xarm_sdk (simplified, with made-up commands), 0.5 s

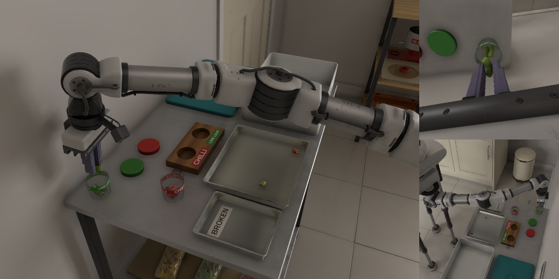R 808 443 90, 12 5 -99, -44 90 -1, 14. Base. Camera 224 698 616, 54 -57 -62, -74 -68 -1
arm.set_servo_cartesian([808.2, 442.7, 89.8, -179.6, 7.7, -154.1])
arm.set_gripper_position(108)
base.move(0.0, 0.0, 0.0)

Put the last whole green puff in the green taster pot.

arm.set_servo_cartesian([810.0, 443.4, 70.7, -179.5, 7.9, -154.2])
arm.set_gripper_position(100)
base.move(0.0, -0.2, 0.0)
